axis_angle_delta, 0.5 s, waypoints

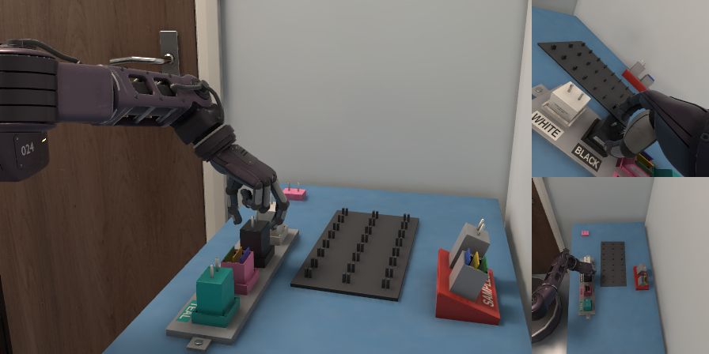R 526 -147 76, 1 1 -100, 99 -16 1, 43, tips 13 11 104, 20 67 105, 4 67 105, -9 35 53, -18 33 48. Base. Camera 624 -983 400, -9 95 -29, 100 9 -2

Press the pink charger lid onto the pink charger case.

position: 1.2 8.9 3.0; rotation: 0.02 0.69 -0.72 0.7; gripper: 5.8; thumb: 0.0 -0.6 0.0; index: 0.0 0.7 0.0; middle: 0.2 0.8 0.0; ring: 0.0 -0.1 0.1; little: 0.0 -0.1 0.2
base: 0.0 0.0 0.0
